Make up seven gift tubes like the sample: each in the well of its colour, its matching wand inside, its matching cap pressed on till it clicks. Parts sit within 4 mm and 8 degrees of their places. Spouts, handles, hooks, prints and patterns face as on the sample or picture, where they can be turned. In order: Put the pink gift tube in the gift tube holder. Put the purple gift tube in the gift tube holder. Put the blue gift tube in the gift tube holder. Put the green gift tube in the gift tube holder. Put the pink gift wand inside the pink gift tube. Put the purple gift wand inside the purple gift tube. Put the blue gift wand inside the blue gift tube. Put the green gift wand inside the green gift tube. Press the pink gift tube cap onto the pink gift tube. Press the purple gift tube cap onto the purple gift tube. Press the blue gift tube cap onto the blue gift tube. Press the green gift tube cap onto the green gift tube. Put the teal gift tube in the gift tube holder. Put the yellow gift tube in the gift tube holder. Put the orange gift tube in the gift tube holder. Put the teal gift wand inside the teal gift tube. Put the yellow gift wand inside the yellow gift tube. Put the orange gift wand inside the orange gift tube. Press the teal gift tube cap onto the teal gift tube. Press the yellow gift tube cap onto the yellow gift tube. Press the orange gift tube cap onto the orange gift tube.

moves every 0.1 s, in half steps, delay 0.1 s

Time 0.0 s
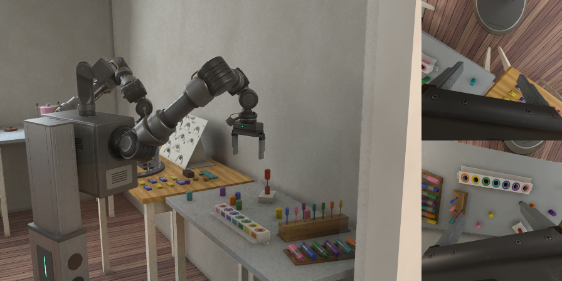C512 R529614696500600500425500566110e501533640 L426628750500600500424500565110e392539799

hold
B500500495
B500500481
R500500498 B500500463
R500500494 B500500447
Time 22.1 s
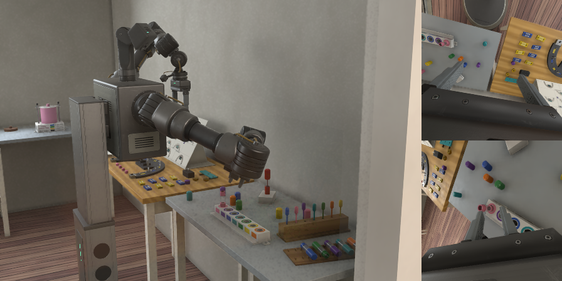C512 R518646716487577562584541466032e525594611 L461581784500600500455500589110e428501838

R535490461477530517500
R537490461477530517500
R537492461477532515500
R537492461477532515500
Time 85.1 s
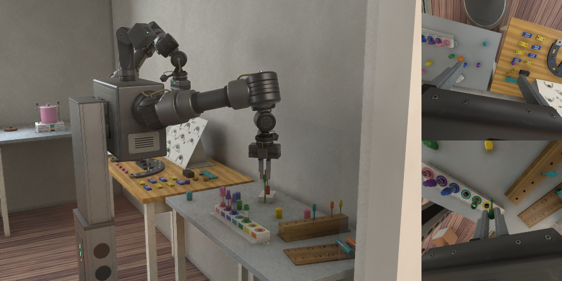C512 R538632685501600501595499468012e536542628 L461581784500600500455500589110e428501837

R434508508
R462510505
R482506501
hold
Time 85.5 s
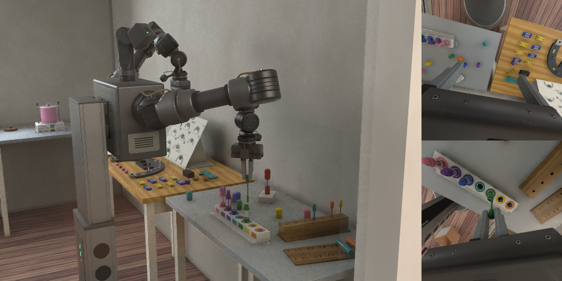C512 R527633686501600500595500468012e537542631 L461581784500600500455500589110e428501837

hold
hold
R498512498
R498528496
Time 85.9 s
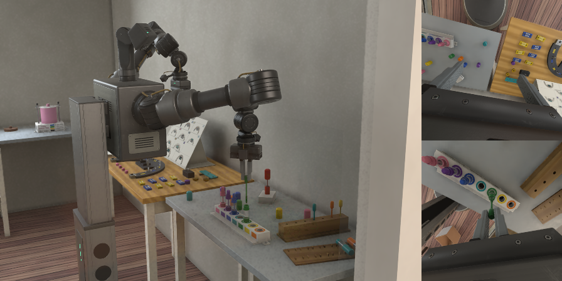C512 R526633686500600501595500468012e537542631 L461581784500600500455500589110e428501837

R498554496
R500576498
R500590498
R500586500
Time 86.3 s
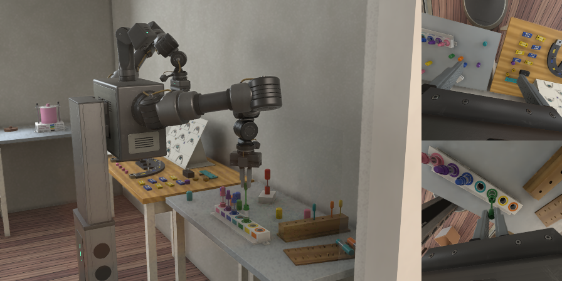C512 R526643685500600500595500468012e539549632 L461581784500600500455500589110e428501837

R500566500e508546508
R498546500e504530504
R498524500e502512502 Le502504504
hold
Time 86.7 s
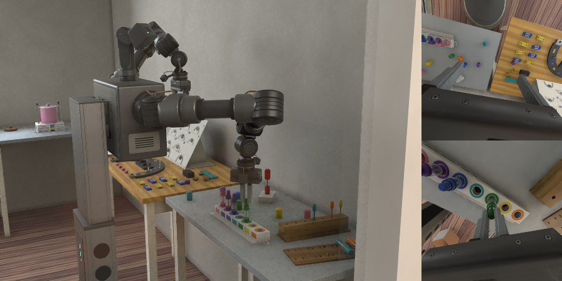C512 R526658685500600500595500468012e541559634 L461581784500600500455500589110e427501837

hold
hold
hold
R500500500500500500525
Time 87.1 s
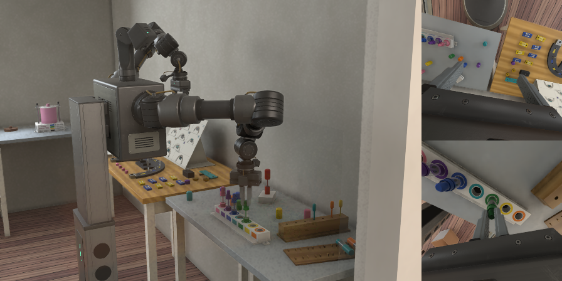C512 R526658685500600501595500468012e541559634 L461581784500600500455500589110e428501838

hold
hold
hold
hold
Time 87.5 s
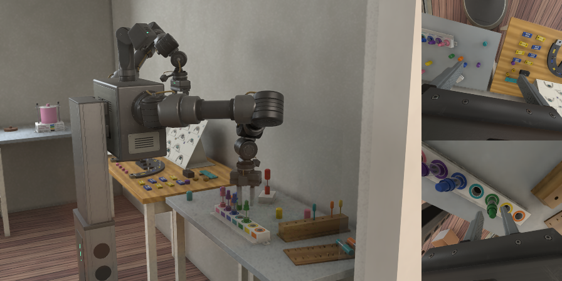C512 R526658685500600501595500468037e541559634 L461581784500600500455500589110e428501838

hold
R500492500
R500478500
R510468504
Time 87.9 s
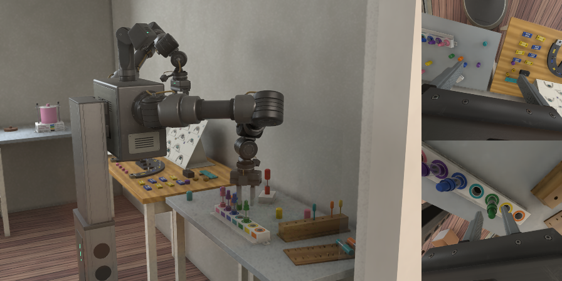C512 R526657685500600501595500468037e541559634 L461581784500600500455500589110e428501838

R526464511
R549476522
R577490533
R595508540
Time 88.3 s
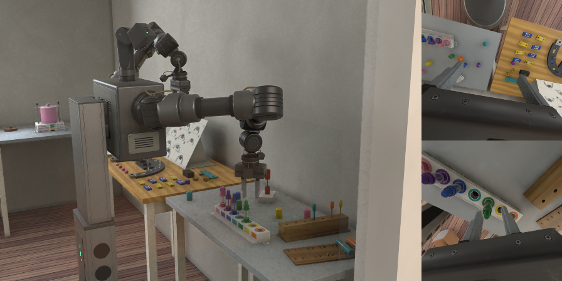C512 R535651689500600501595500468037e541555635 L461581784500600500455500589110e428501838

R602518544e512504548
R600524544
R598524544
R599528542
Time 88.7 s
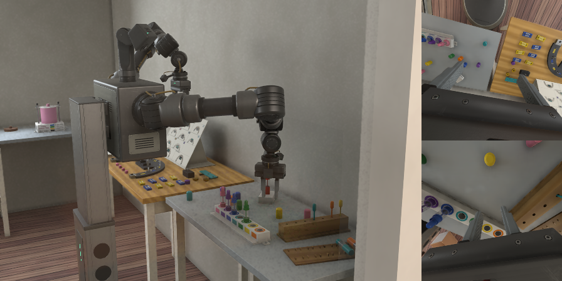C512 R552655697499600500595501468037e542556643 L461581784500600500455500589110e428501837

R599532542
R599536542
R599538542
R595540542
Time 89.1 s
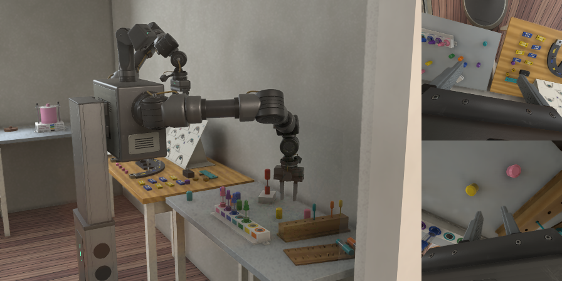C512 R573662706499600500595501468037e545563661 L461581784500600500455500589110e428501837

R591542539
R573542533
R549536522498498498500
R526524511
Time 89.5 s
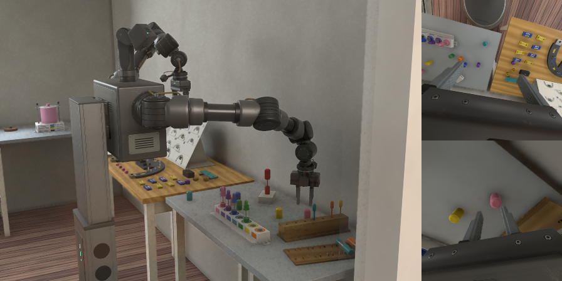C512 R588670712499600500595501468037e542572680 L461581784500600500455500589110e428501837

R512512504
hold
hold
hold
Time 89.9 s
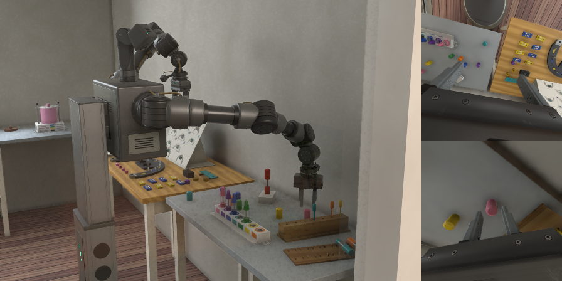C512 R589671713500600500595500469037e541574683 L461581784500600500455500589110e428501837

R498526498
R500550498
R498558498
R502544502
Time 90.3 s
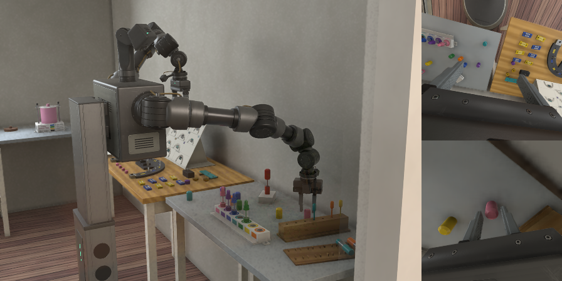C512 R589679713500600500595500469037e540581685 L461581784500600500455500589110e428501838

R500524500
hold
R500500500
hold
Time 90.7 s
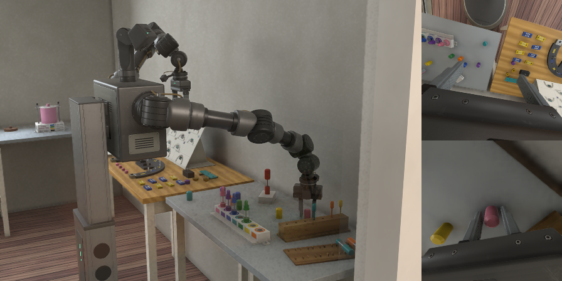C512 R589682713500600500595500469037e539583687 L461581784500600500455500589110e428501838

hold
R500500500500500500463
hold
hold
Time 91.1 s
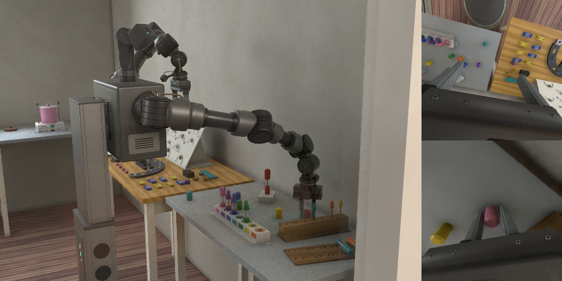C512 R589682713500600500595500469026e539583687 L461581784500600500455500589110e428501838

hold
R498492500500502500500
R496480500500504500500
R480464503500512500500
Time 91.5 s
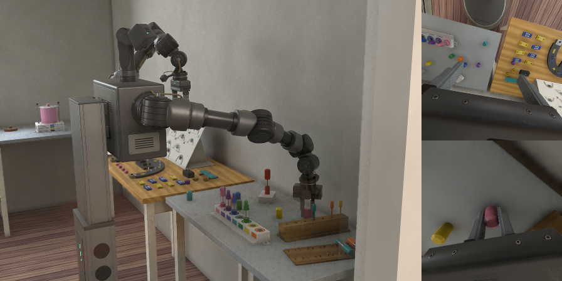C512 R589680713500600500595500467024e540582686 L461581784500600500455500589110e428501838

R454452508500520500500
R425444513500530500500
R407444519500534500500
R399448520500536502500
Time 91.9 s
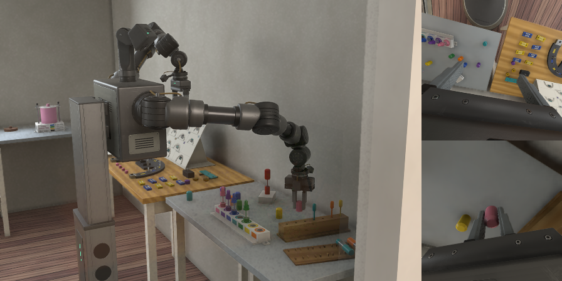C512 R579672715501600500589499454024e543574676 L461581784500600500455500589110e428501838

R395456522500536502500
R393458522500538502500
R393462522500538502500
R393464520500538502500e500476496
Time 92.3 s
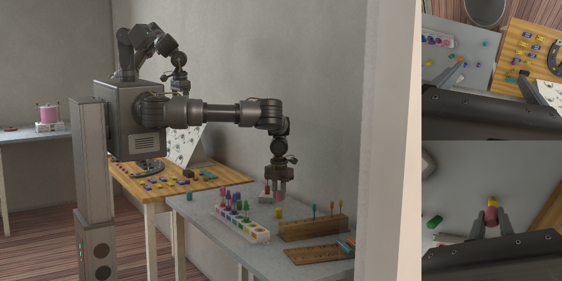C512 R556662719501600500573499431024e544568665 L461581784500600500455500589110e428501838

R391466520500538502500e502466512
R389466522500538502500e499452526
R387470522500538502500e497466534
R389470522500536502500e494466544
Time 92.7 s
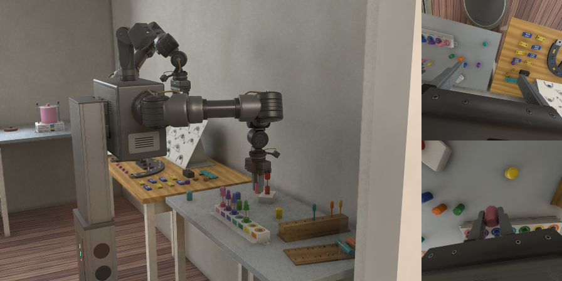C512 R535655723501600500553500415024e544561669 L461581784500600500455500589110e428501838

R389474522500536502500e492468554
R391476520498536502500e490472564
R393480520498536502500e485484572
R407488519500532502500e483488567
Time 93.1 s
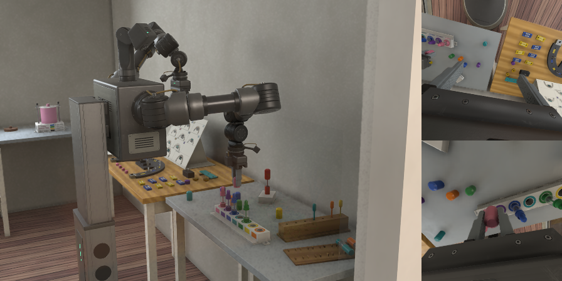C512 R517651726501600500534500406024e543557676 L461581784500600500455500589110e428501838

R433498514500524502500e486480554
R464506507500514502500e489482536
Re495492514
hold
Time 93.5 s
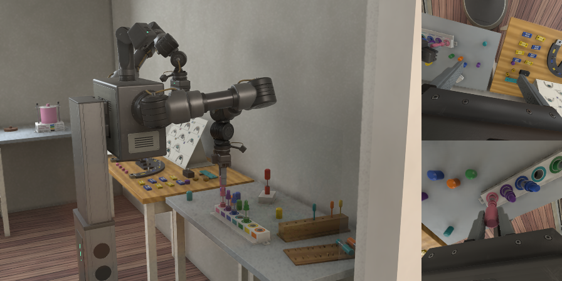C512 R505650729500600500520500402024e540553688 L461581784500600500455500589110e428501838

hold
hold
R502512500497500516500
R504524500493500530500
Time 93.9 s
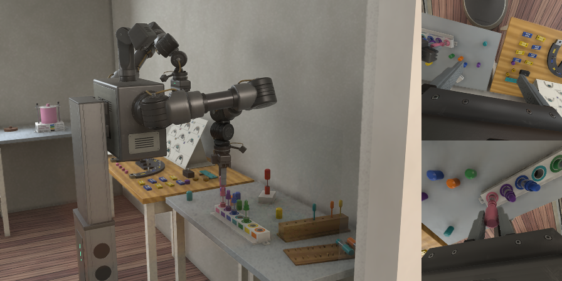C512 R505650729499600500520500402024e540553688 L461581784500600500455500589110e428501838

R506530498493500540500
R508524498493500538500
R506516500497502526500
R500508500
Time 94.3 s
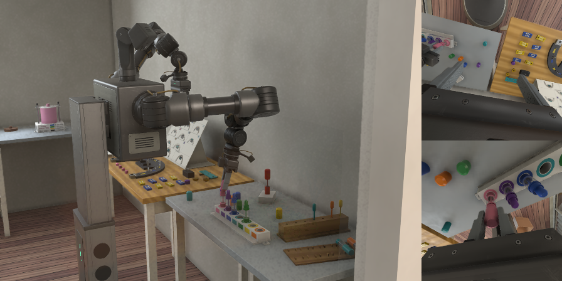C512 R507656729474596495519500402024e542561681 L461581784500600500455500589110e428501838

R490504500500500502500
R486502497500500498500
R490504498501500484500
R496506498505500470500
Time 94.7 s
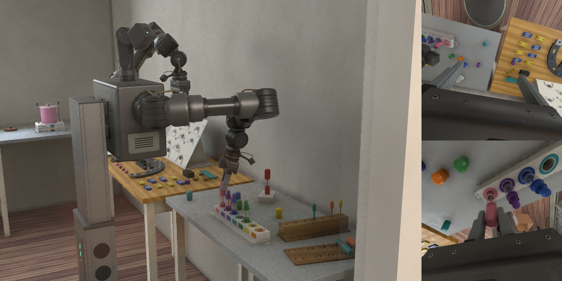C512 R505657728476597495519500402024e542562681 L461581784500600500455500589110e428501838

R500508500507500462500
R500510500507500462500
R500508502505500474500
hold
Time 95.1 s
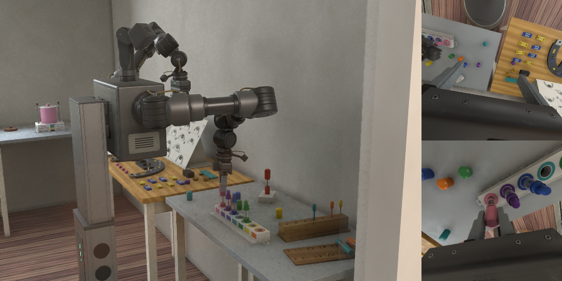C512 R505658728497600499519500402024e541561686 L461581784500600500455500589110e428501838

R502500500
Re498492504
hold
hold
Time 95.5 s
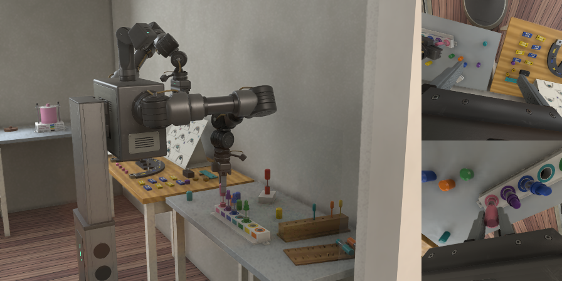C512 R505658728500600500519500402024e540560688 L461581784500600500455500589110e428501838

hold
hold
R502510500
R502522500
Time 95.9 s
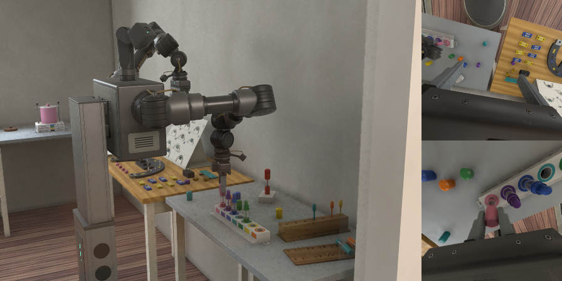C512 R505659729500600500519500402024e540560688 L461581784500600500455500589110e428501838

R502528500
R500532498
R500532498
R502528498
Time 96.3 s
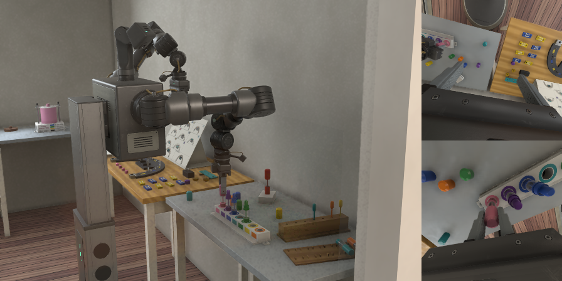C512 R505660729500600500519500402024e540561689 L460581784500600500455500589110e428501838

R502508498
R502490498
R500486498
R498486500
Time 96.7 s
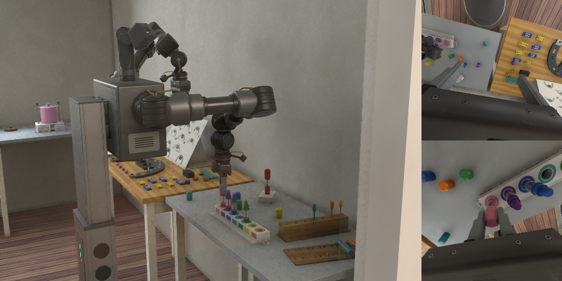C512 R506659729499600500519500402024e540561688 L461582784500600500455500589110e428501838

hold
hold
hold
R502502500
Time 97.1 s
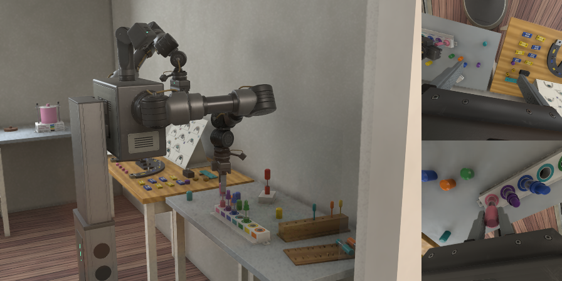C512 R505657729500600500519500402024e540560688 L461581784500600500455500589110e428501838

R502508500
R500512500
R498510500
hold
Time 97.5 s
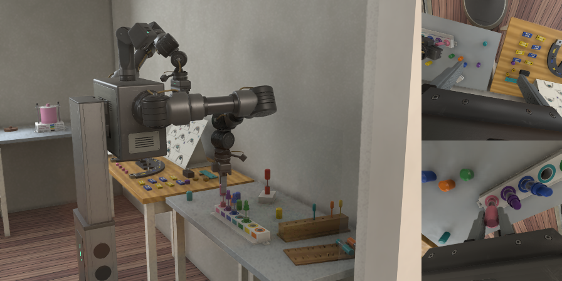C512 R505659729499600500519500402024e540561688 L461581784500600500455500589110e428501838

R500502500
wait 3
R500500500500500500513
hold
hold
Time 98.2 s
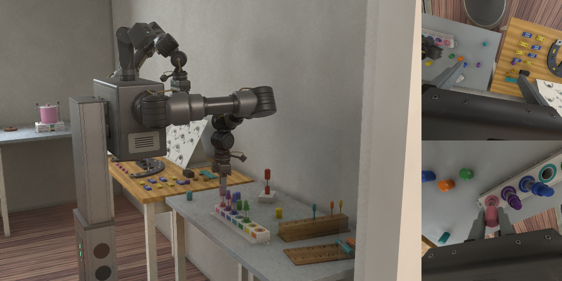C512 R505659729499600500519500402024e540561688 L461581784500600500455500589110e428501838

hold
hold
hold
R500492498
